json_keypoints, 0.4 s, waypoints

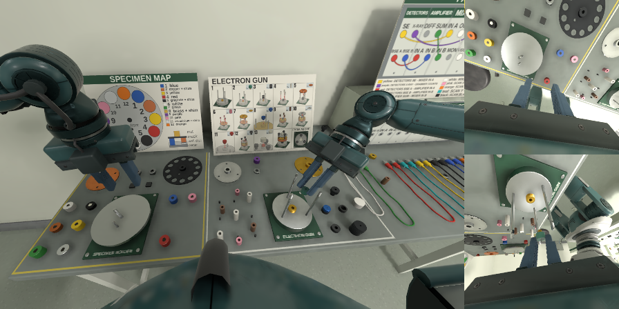R 328 -203 148, -33 57 -76, -87 -50 0, 17. L 346 202 191, 0 0 -100, 15 -99 0, 40. Base. Camera 113 -7 466, 73 -6 -68, -9 -100 0
{"right": {"points": [367.3, -271.2, 239.0, 344.1, -193.9, 148.4, 312.3, -212.1, 148.4]}, "left": {"points": [345.4, 202.6, 311.0, 350.2, 172.6, 191.1, 341.3, 231.6, 190.9]}, "base": [0.0, 0.0, 0.000]}

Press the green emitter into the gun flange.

{"right": {"points": [375.6, -270.7, 184.1, 345.6, -197.2, 93.6, 328.0, -207.3, 93.5]}, "left": {"points": [345.2, 202.5, 311.1, 350.1, 172.5, 191.3, 341.1, 231.5, 191.0]}}
